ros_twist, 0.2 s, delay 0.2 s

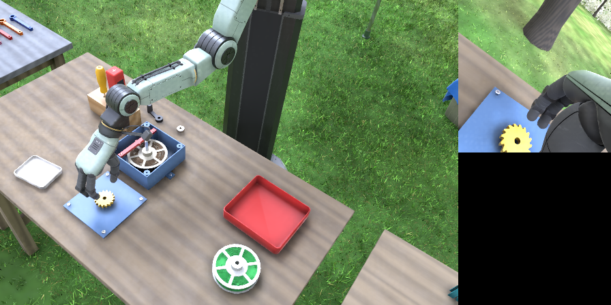R 663 -328 78, 1 -1 -100, 91 -42 1, 51, tips 19 21 149, 31 91 150, 8 92 150, -13 48 79. Camera 1288 113 1021, -67 -10 -74, -22 97 7

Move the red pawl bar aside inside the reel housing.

twist: {linear: {x: -0.066, y: 0.010, z: 0.023}, angular: {x: -0.01, y: -0.03, z: -0.68}}
gripper: {position: 0.027}
thumb: {thumb_x: 0.000, thumb_y: 0.014, thumb_z: 0.000}
index: {index_x: 0.000, index_y: -0.005, index_z: 0.000}
middle: {middle_x: 0.000, middle_y: -0.008, middle_z: 0.000}
ring: {ring_x: 0.000, ring_y: 0.000, ring_z: 0.000}
